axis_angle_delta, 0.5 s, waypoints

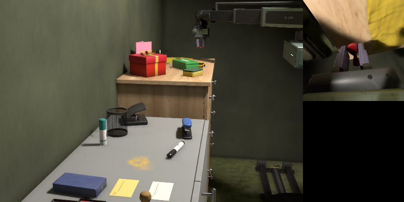R 587 -518 1049, -1 0 -100, 99 -16 -1, 24. Base. Camera 452 1840 1286, 18 -95 -25, -98 -19 0

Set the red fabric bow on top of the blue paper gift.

position: 0.0 0.0 0.2; gripper: 2.3
base: 0.0 0.0 0.0
